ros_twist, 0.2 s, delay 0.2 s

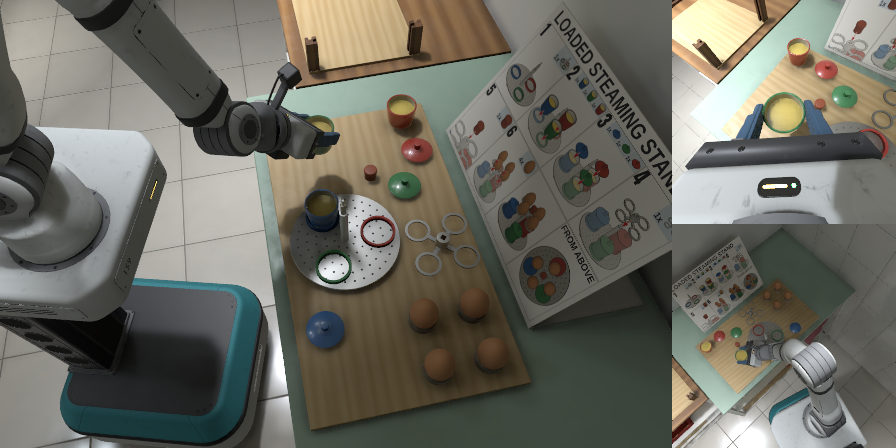R 472 191 128, 42 62 -66, 83 -56 0, 56. Camera 581 -385 770, -8 52 -85, 100 9 -4

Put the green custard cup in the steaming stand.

twist: {linear: {x: 0.043, y: -0.217, z: 0.103}, angular: {x: 0.01, y: 0.00, z: -0.21}}
gripper: {position: 0.048}
